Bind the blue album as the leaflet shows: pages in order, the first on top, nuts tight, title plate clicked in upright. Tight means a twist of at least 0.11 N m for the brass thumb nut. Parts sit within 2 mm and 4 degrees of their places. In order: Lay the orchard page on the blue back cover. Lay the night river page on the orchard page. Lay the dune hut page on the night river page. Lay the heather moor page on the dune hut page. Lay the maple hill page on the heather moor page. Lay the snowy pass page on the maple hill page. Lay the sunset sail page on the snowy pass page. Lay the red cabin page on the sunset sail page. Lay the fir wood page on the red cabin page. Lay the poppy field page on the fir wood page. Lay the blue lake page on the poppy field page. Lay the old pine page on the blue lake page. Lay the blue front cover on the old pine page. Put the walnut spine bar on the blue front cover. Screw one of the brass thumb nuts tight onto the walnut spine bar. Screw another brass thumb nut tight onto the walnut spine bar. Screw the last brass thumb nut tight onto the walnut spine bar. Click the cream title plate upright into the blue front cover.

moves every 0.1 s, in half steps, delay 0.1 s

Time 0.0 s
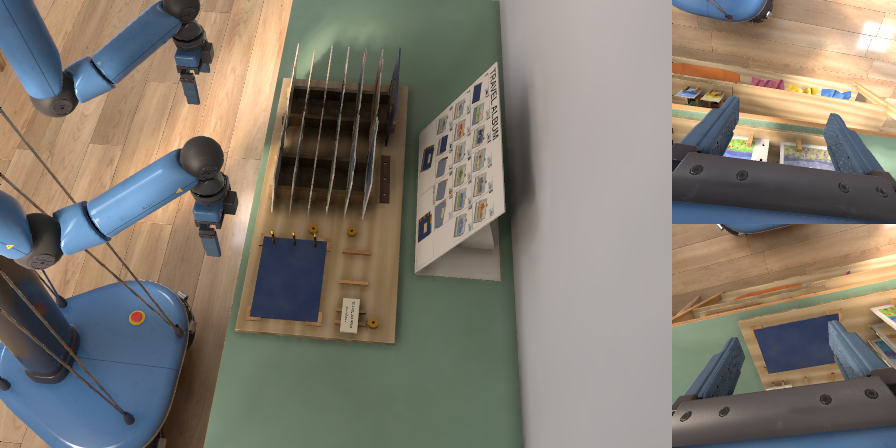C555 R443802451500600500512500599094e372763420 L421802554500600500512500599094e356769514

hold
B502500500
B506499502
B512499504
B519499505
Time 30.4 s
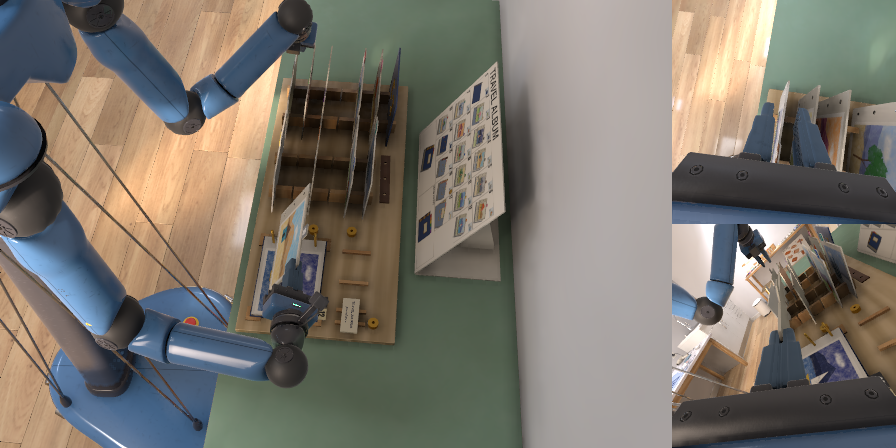C555 R482806434500514599584554493002e403795398 L476803591495583555599512491024e418791523

R525554488506500578500
R516560489506500576500
R508562491505500570500
R499560494505500564500
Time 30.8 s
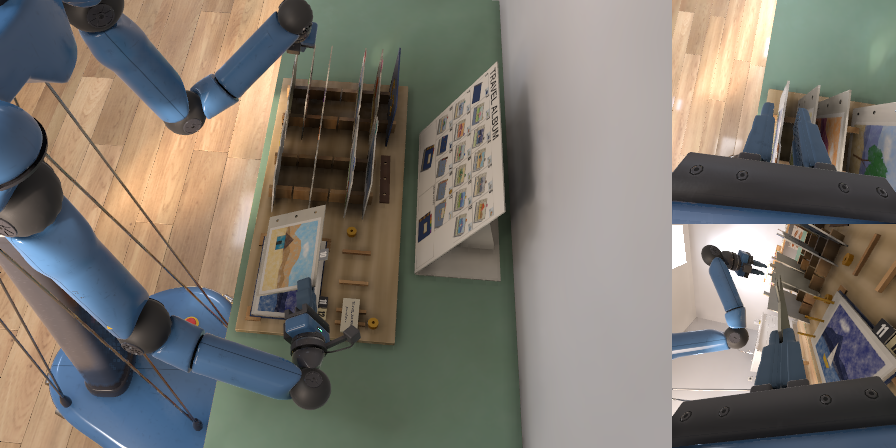C555 R486817432493507600545589497002e416792394 L476803591495583555599512491024e418791523

R493552495504502554500
R491544496503502541500
R492532497500500524500
R496520499500498510500
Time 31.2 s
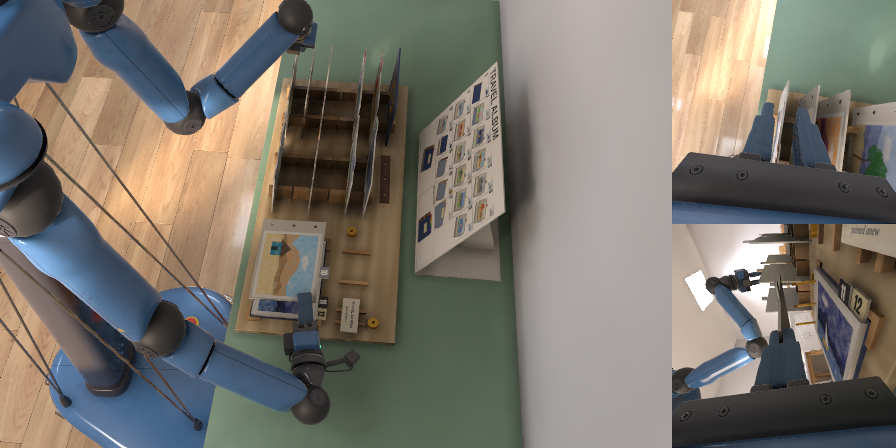C555 R485829431492500600505600500002e423789391 L476803591495583555599512491024e418791523

R500510500
R500504500500500500500
hold
hold
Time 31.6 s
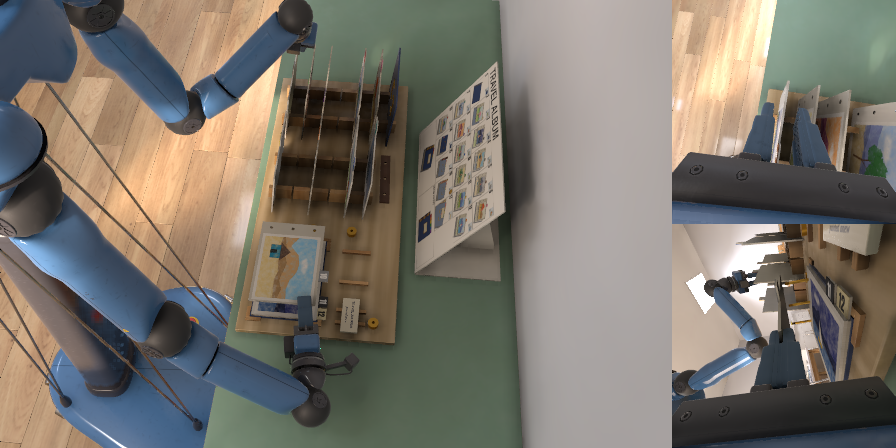C555 R485832431491500600500600500002e426788391 L476804591495583555599512491024e418791523

hold
R500500500 L498510500
R500500498 L498522500
R501502496 L498536500
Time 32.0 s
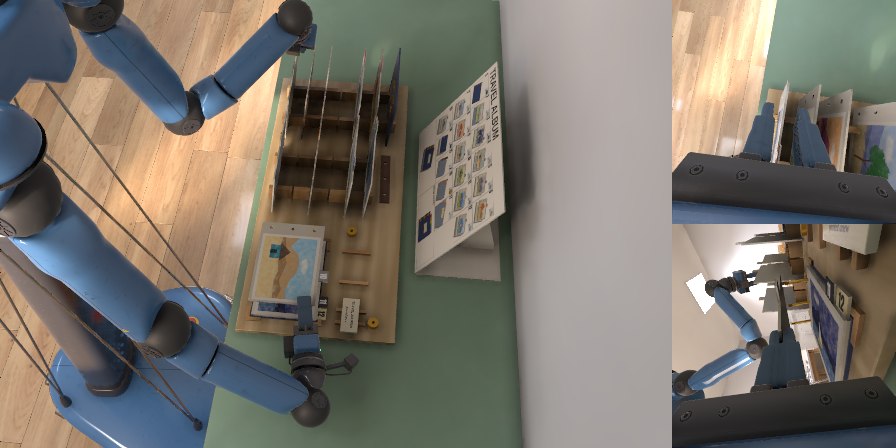C555 R485832431492500600500600500002e426788391 L476804591495583555599512491024e417791523

R500504498 L496546499
R500506500 L494546499
R500508500 L496538499
R500512500 L498526500
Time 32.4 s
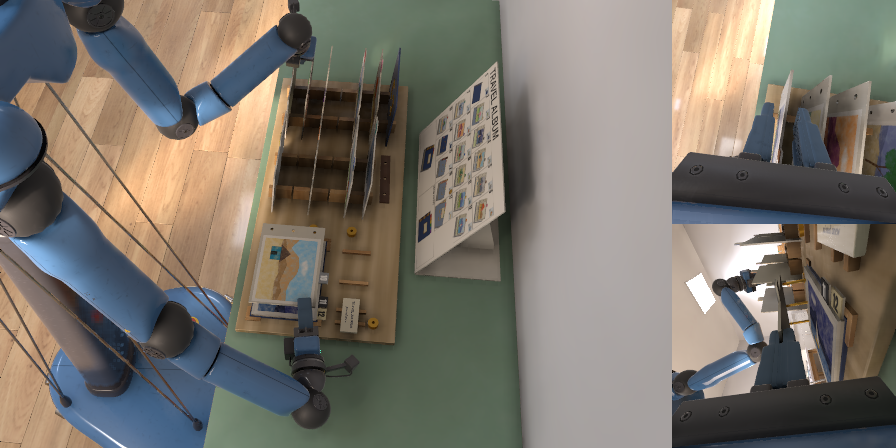C555 R485833430492500600500600500002e427787390 L475815591495583555599512492024e414793521

R500512500 L498512500500500500476
R500510500
R500508498 L500500498
R498506500
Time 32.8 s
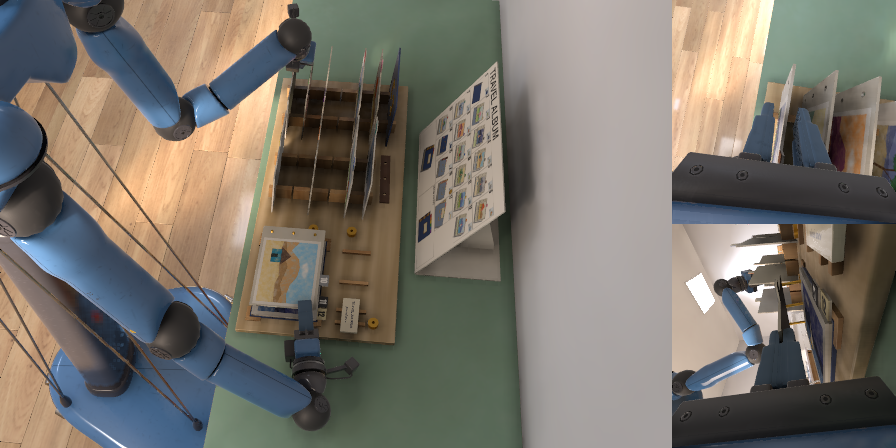C555 R485836430492500600500600500002e430786389 L475817591495583555599512492024e412793520

L500500500
R500500500
hold
hold
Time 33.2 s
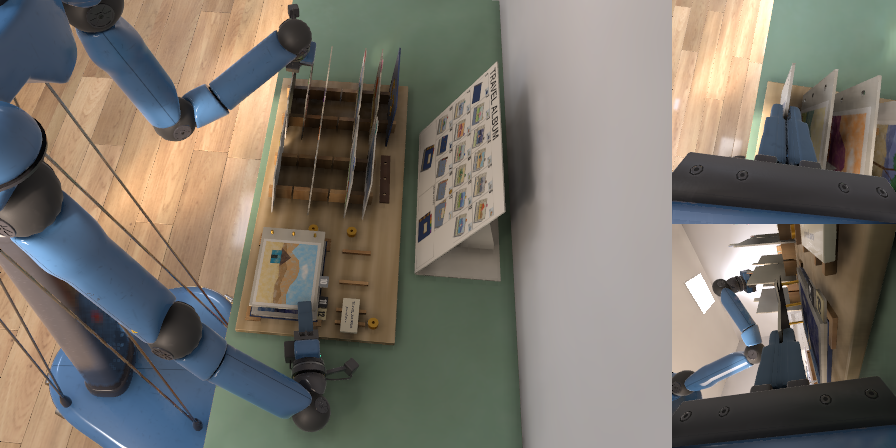C555 R485837430492500600500600500002e431785389 L475817591495583555599512492006e412793520

hold
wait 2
R500500500496500501500 L500488500
R500502500492500501500 L502474500
R498506502490500500500 L502456500501500496500
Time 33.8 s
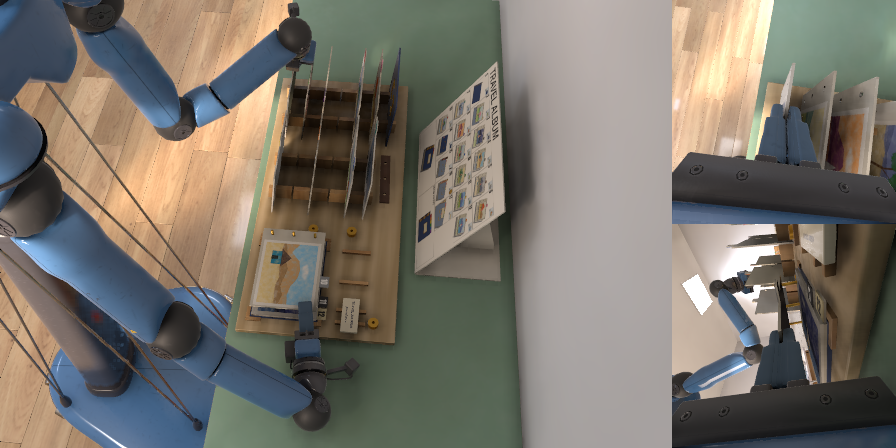C555 R485837430492502600500600498002e430785389 L475816591495583555599512492006e413793520

R498508502487500502500 L502440500499500492500
R500506502487500502500 L498426500497500485500
R500504502487500502525 L492418501498500477500
L486418501498500469500
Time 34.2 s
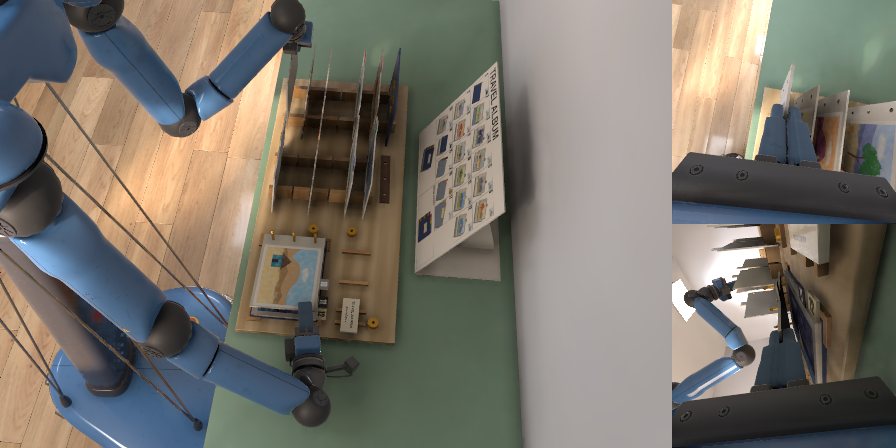C555 R485838430491511599499599489002e426788391 L475804591500584554599505491006e415792522

L484420501496500465500
R500500500 L484424501496500465500
L484428497496500465500
L494438487498500467500
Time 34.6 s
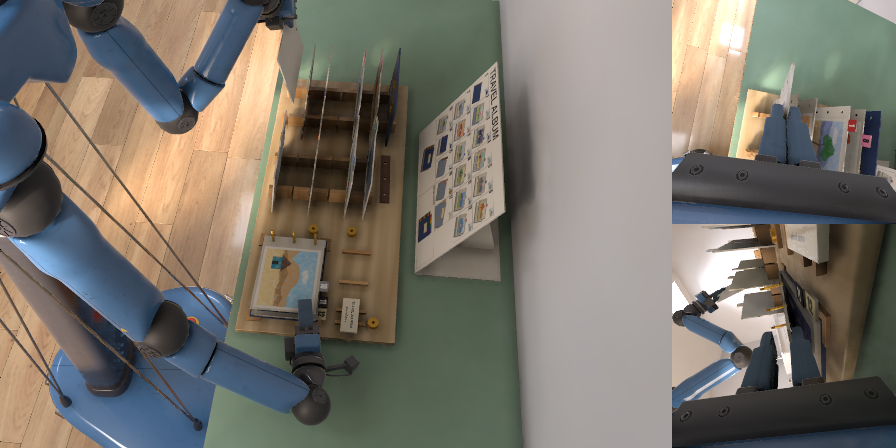C555 R485839430491514599499599486026e425788391 L471784591525582552597476491006e413792524

R499500496 L505452470497502473500
R497500483 L520470445498506479500
R498498469 L537484419499508486500
R497498461 L552496396498510491500
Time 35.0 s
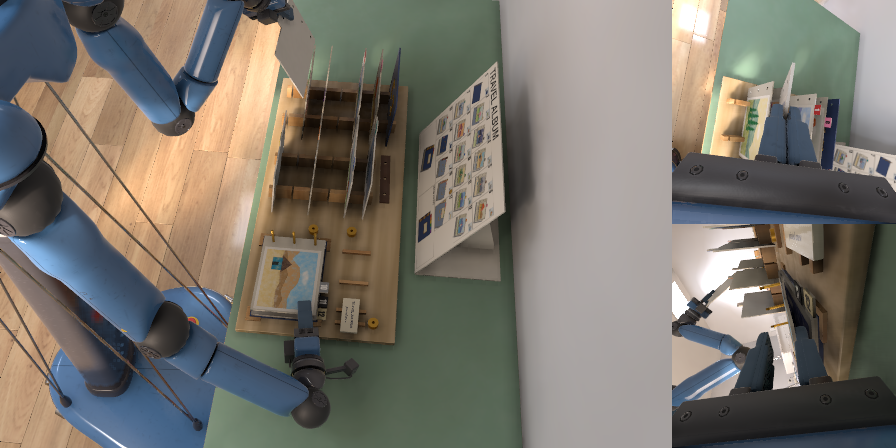C555 R485839428491514599499599486027e425788390 L474775581542576550590458489006e411793523

R497496463 L561502381497510493500
R498478477499500494500 L564506372499512496500
R501458494496500487497 L567506366499514496500
R501438514495500475500 L567506366497514493500
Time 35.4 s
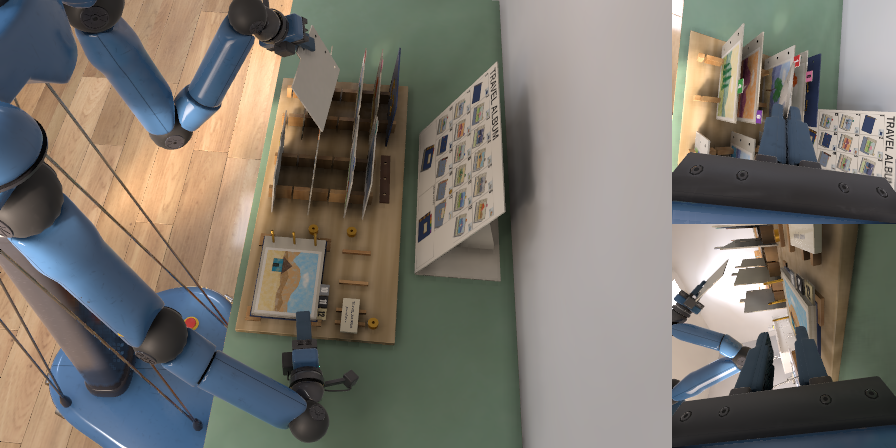C555 R485835421492515599502599485027e424788388 L488775554549574546587454482006e411794515

R504422531493500460500 L566506372497514493500
R506412544492500446500 L563504379497512493500
R511406551490500435500 L559504387497512495500
R513412559487500424500 L553504402497510495500
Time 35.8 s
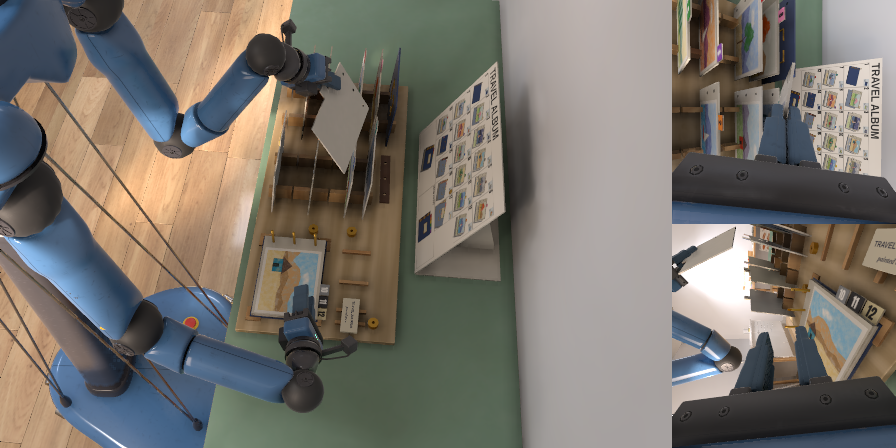C555 R486820427497522597529593479027e412793394 L501776530555573541583450476006e415793508

R514422566487500416500 L543502422499508496500
R514430568488500412500 L525502452498506498500
R514432570486498410500 L513500476
R515430572484500410500
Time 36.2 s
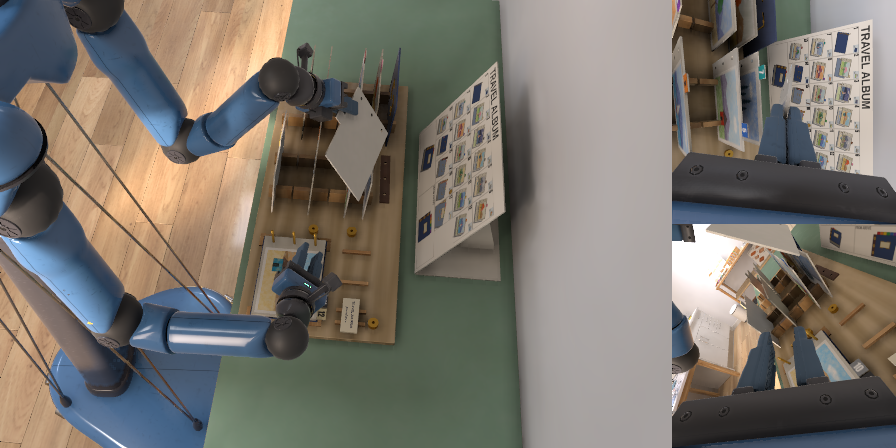C555 R489801443516530594582549471024e402795399 L510777512560572536580447472006e420792503

R516432570486500412500
R515436564487500418500 L500500500
R514440557486500422500
R511448551488500433500
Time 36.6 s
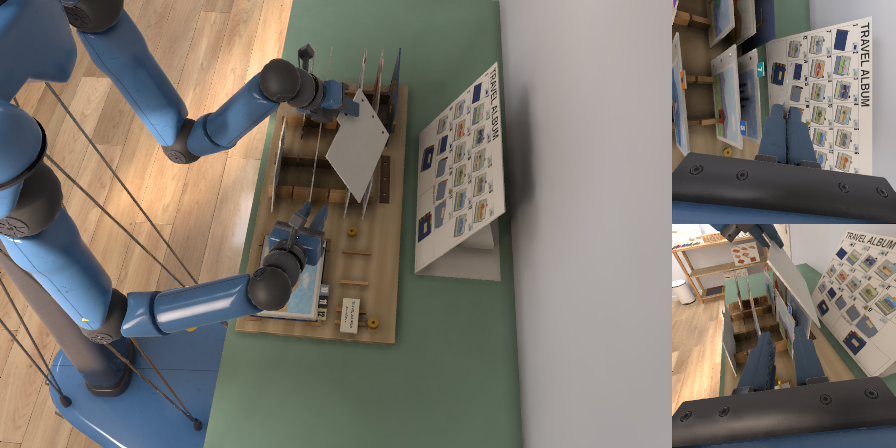C555 R492786458534524591594486469024e396796401 L510777511560572536580447472006e420791503

R509456542492500444500
R504468531493500458500
R502480521496500475500
R502488511498500487500
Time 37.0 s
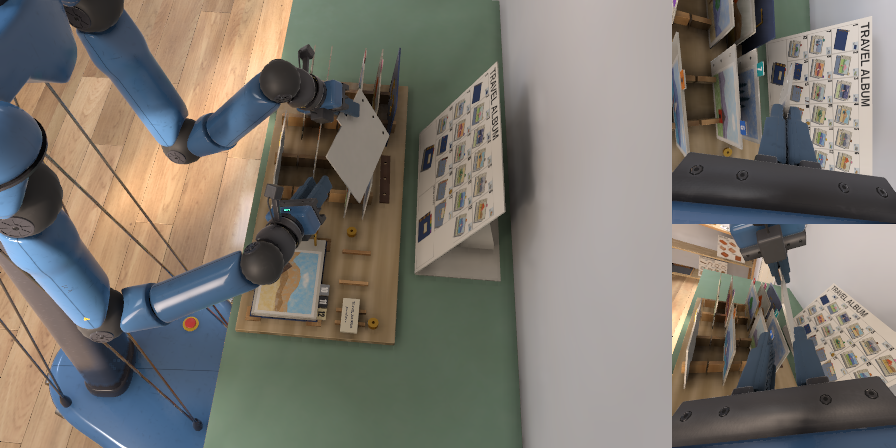C555 R494778466541517590583452471024e395796402 L510777511560572536580447472006e420792503

hold
hold
hold
hold
R504502509
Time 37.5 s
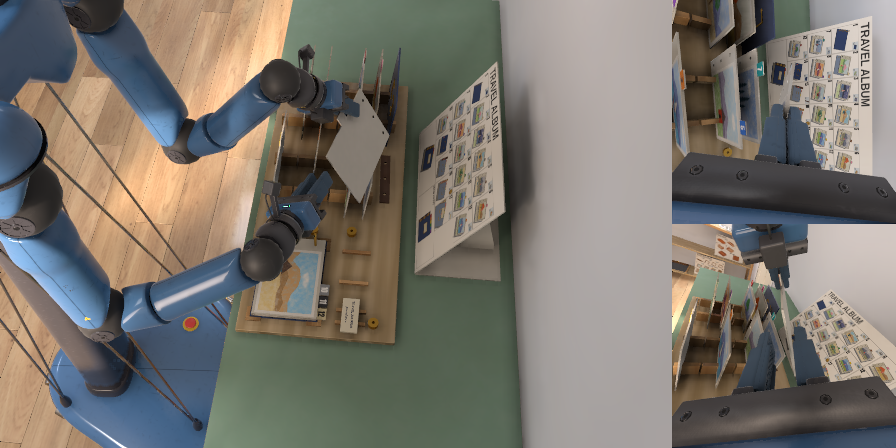C555 R494777467542515590580447471024e395796402 L510777511560572536580447472006e420791503

R511504520
R516504533
R521506542
R520506544
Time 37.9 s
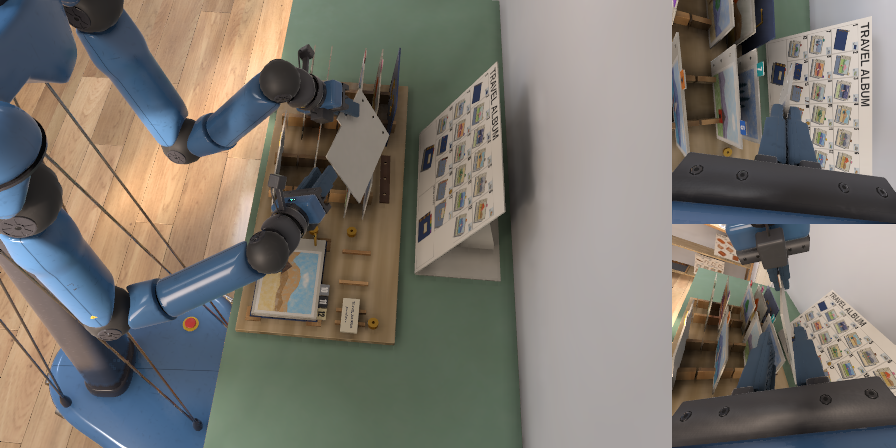C555 R497778473542515590580447471024e398795403 L510777511560572536580447472006e420791503

R517506538
R512502525
R506500511500500500476
R501500504
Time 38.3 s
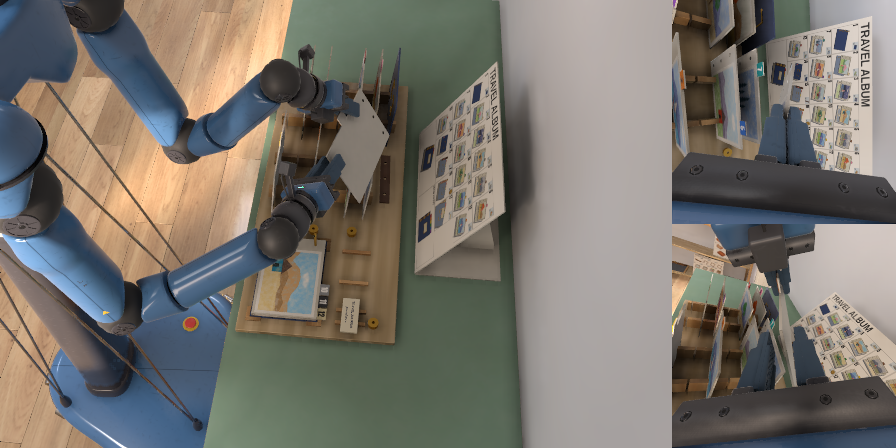C555 R500779480542515590580447472024e403795405 L511777511560572536580447472006e420791503

R500500500
hold
hold
hold
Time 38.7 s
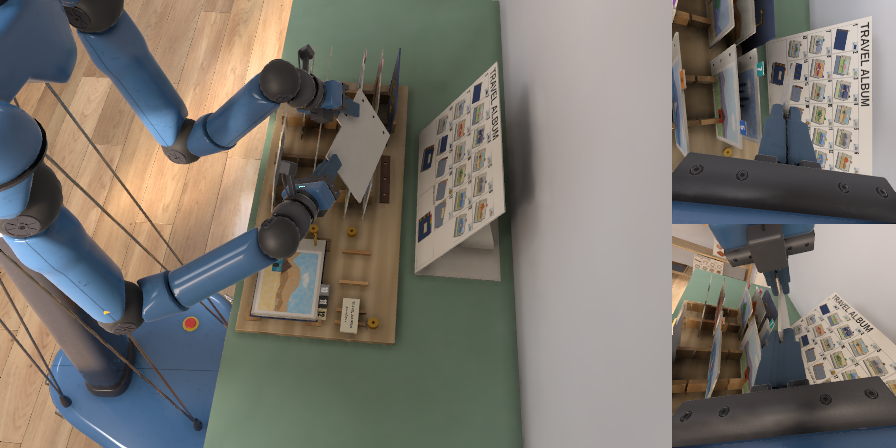C555 R501779480542515590580447471002e403795405 L510777511560572536580447472006e420792503

L500498500500500500518
hold
hold
hold
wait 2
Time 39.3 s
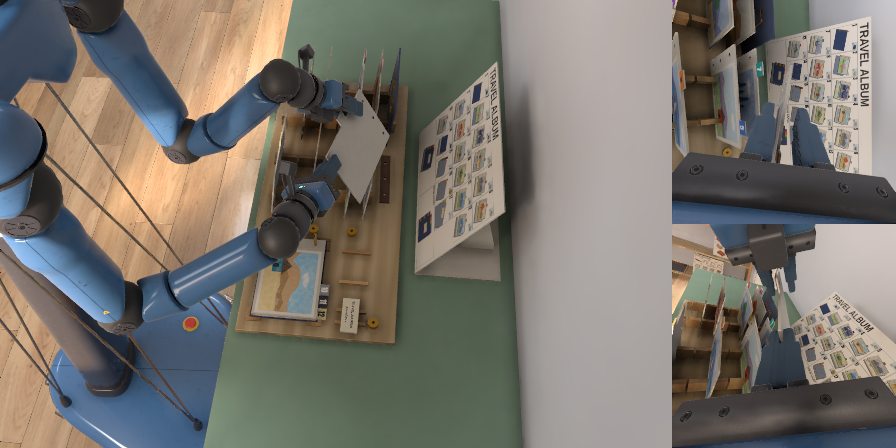C555 R500779480542515590580447472002e403795405 L511777511560571536580447472024e420791503

L500500502
L496494509
R497498495 L495484517
R490498476 L495474528
R483498450 L493472535
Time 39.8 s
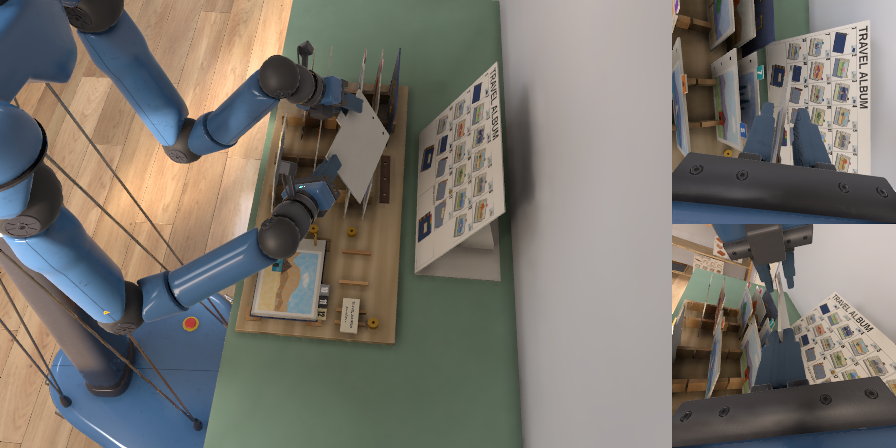C555 R500779480542515590580447472002e403795405 L510775513560571536580447472024e421791503

R473500426502500500500 L498482542
R466498406503500505500 L507496552
R463496393505500517500 L518516566
R465496390506498532500 L530536581
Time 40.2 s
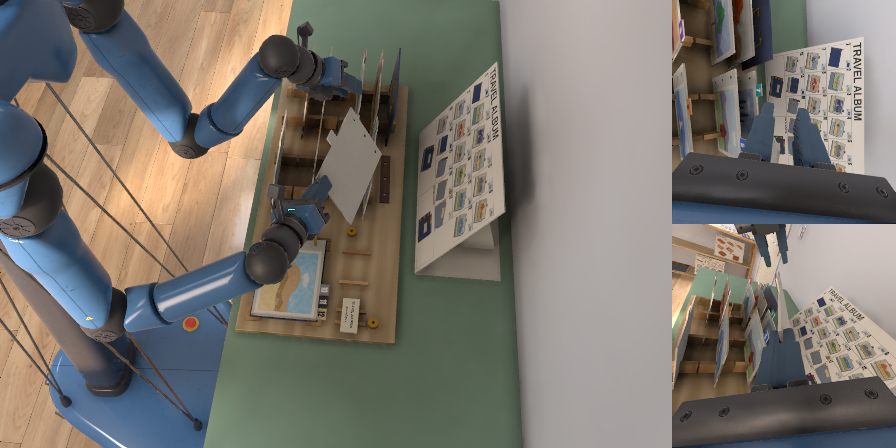C555 R495779464542515590581449471002e395796402 L510772523560572536580447472024e423791506

R472500395510496547500 L537550596502500502500
R483506405514494557500 L543558612502498509500
R499516429516494568500 L545564622506492521500
R511528451518494577500 L542566626510486534500
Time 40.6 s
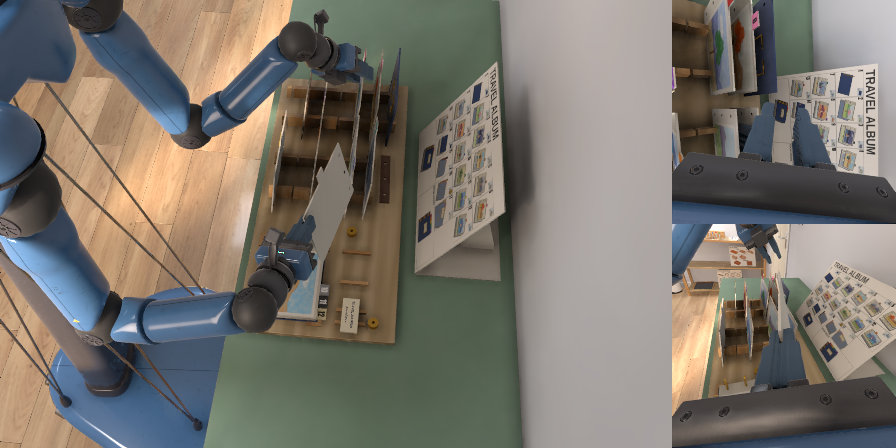C555 R489779440533521592593480471002e396796400 L518782544557573537582450472024e424790513

R518542471518494581500 L535562618510484543500
R518554479518494581500 L531556609512482547500
R513566486518496579500 L525548596512482547500
R506576489516496578500 L518540581510482545500
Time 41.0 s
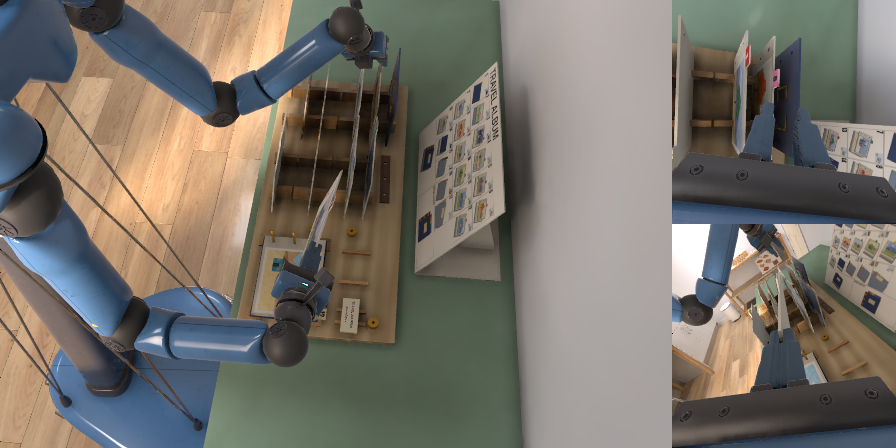C555 R491786433517523596591533475002e408794396 L525794568533583546594475478024e440781522

R500586490516494576500 L511528563510486536500
R491596492516496576500 L508516544507490528500
R483600495515496574500 L506508523505494517500
R476594498514496566500 L502502509
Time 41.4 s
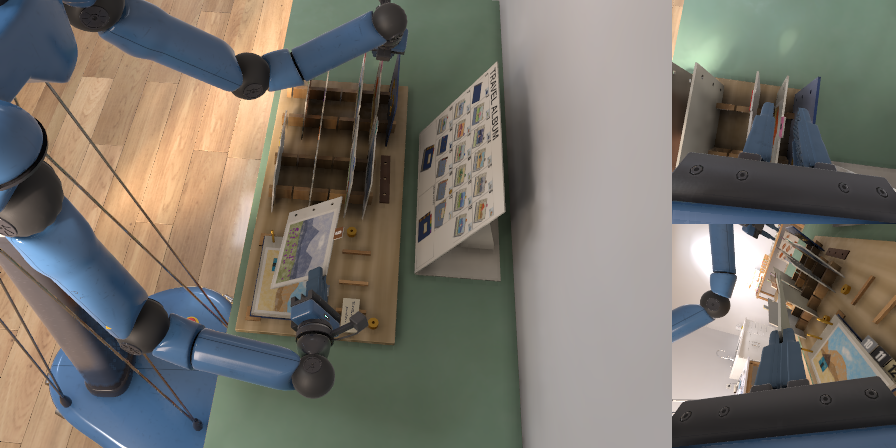C555 R492805431501515599555582487002e416792394 L529803584500585553599507489024e455768529

R473584501512496555500
R473572503508496544500
R479554502505498529500
R490536500501500514500
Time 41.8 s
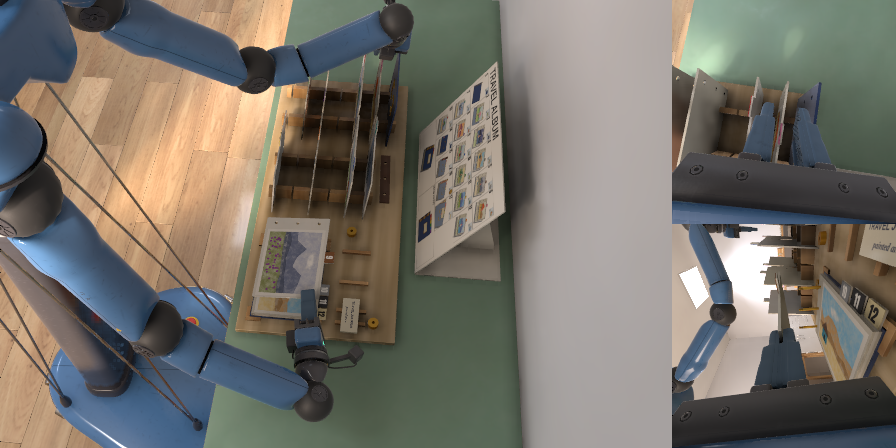C555 R487827430492501600507600499002e422789392 L529803586495584555599512491024e457766530

R496520501
R498508500500498502500
hold
R500500500
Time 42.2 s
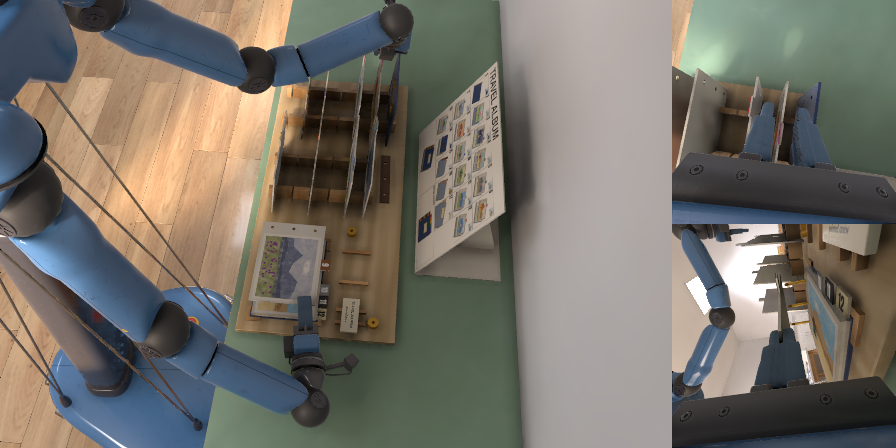C555 R485832430492500600500600500002e426788391 L530804586495584555599512491024e457766530

hold
hold
L498510500
R500498498 L496522499
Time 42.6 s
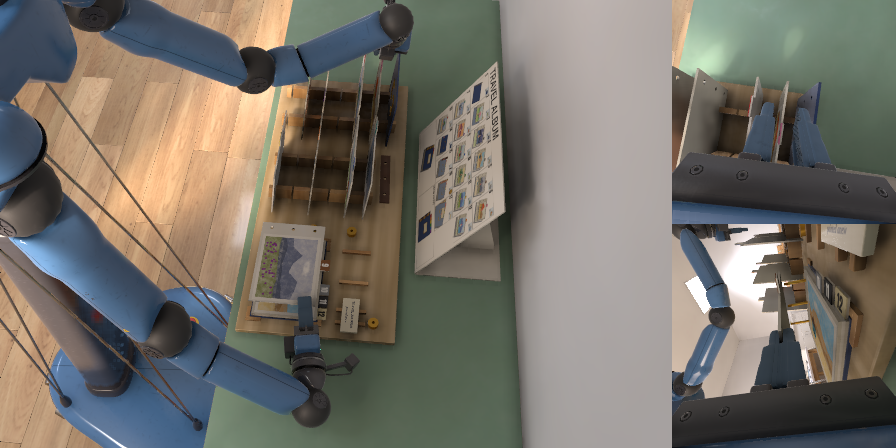C555 R485832430491500600500600500002e426788390 L530804586495584555599512491024e457766530

R501500496 L496536497
R499504496 L496544497
R498506498 L496544499
R500508500 L496540499
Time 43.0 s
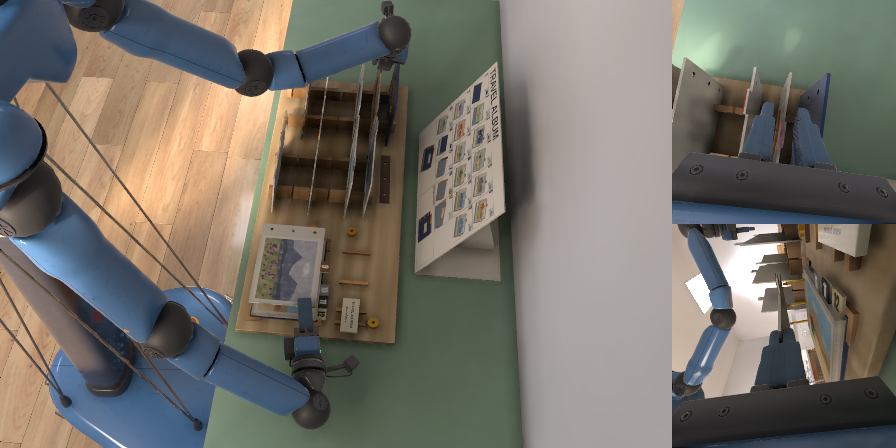C555 R485833430491500600500600500002e427787390 L529812586495584555599512491024e456768529

R500510500 L496526499
R500510500 L498512500500500500476
R500510500
R500508500
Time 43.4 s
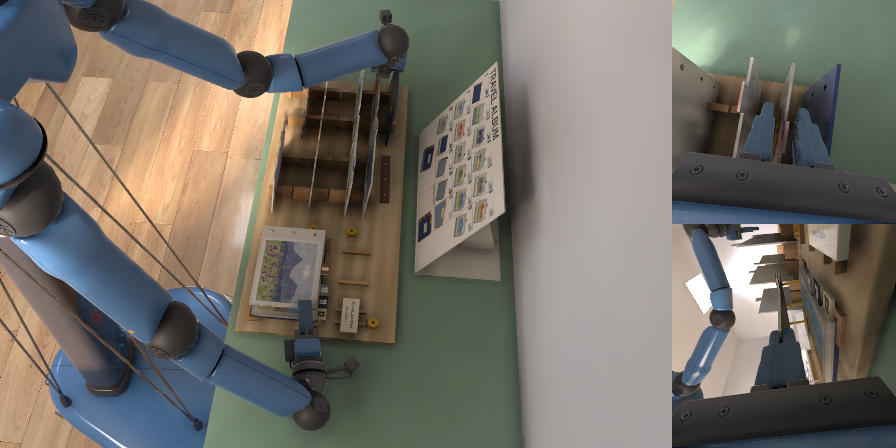C555 R485835430492500600500600500002e429786389 L528817586495584555599512491024e455768529

R500506500
hold
hold
hold
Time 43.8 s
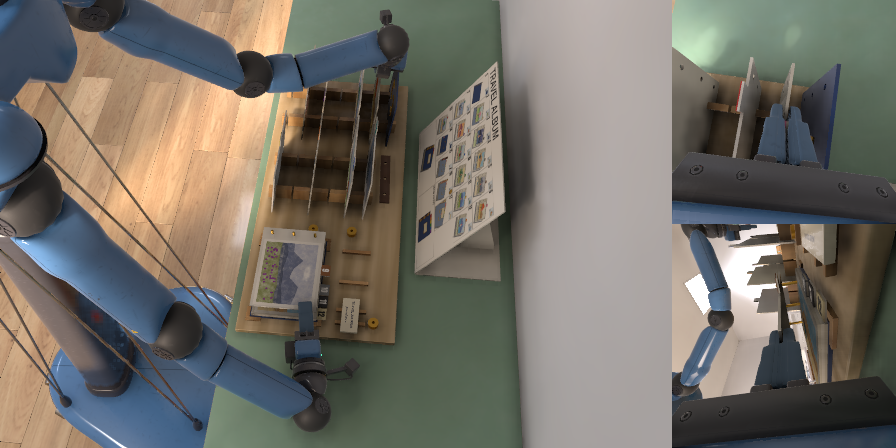C555 R485836430491500600500600500002e431785389 L528817586495584555599512491006e455768529

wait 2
R498500500498502500500 L500488498
R498504500494502501500 L502474498
R500506500489500502500 L502456500501498496500
R500508502487500502500 L500438500499498492500
